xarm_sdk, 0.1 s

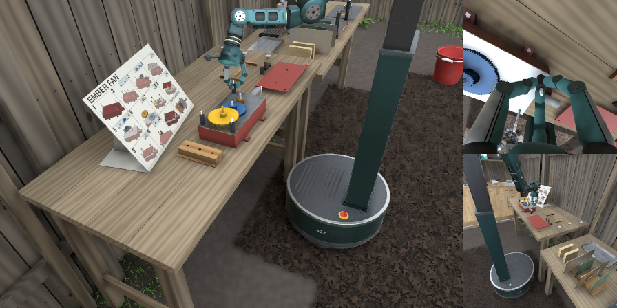R 425 306 920, 0 1 -100, -1 -100 -1, 13, tips 0 -13 152, 14 8 152, -14 8 152. Base. Camera -153 1335 1543, 39 -66 -64, -88 -46 -6
arm.set_servo_cartesian([425.3, 305.8, 919.7, -179.5, 0.0, -0.7])
arm.set_gripper_position(75)
arm.move_thumb(0.0, -12.7, 152.3)
arm.move_index(14.0, 8.1, 152.0)
arm.move_middle(-13.6, 7.8, 152.0)
base.move(0.0, 0.0, 0.0)

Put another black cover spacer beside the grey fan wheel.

arm.set_gripper_position(84)
arm.move_thumb(0.0, -13.3, 152.3)
arm.move_index(14.7, 7.9, 151.8)
arm.move_middle(-14.0, 7.5, 151.7)
